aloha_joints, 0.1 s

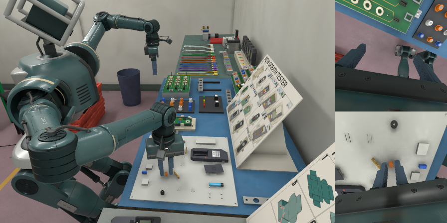R joints 106 64 -111 115 -86 81 -46, 408 -291 21, 0 0 -100, -100 -9 0, 18. L joints -26 117 34 112 114 -86 35, 388 343 146, 0 0 -100, 0 -100 0, 110. Torso joints 268. Base. Camera 404 -881 567, 3 87 -49, 100 -6 -5
[-0.456, 2.045, 0.600, 1.955, 1.997, -1.499, 0.612, 1.00, 1.855, 1.122, -1.942, 1.999, -1.509, 1.420, -0.808, 0.16, 0.268, 0.000, 0.000, 0.000]

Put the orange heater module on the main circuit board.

[-0.456, 2.045, 0.600, 1.955, 1.997, -1.499, 0.612, 1.00, 1.850, 1.122, -1.943, 1.999, -1.512, 1.415, -0.808, 0.16, 0.268, 0.000, 0.000, 0.000]
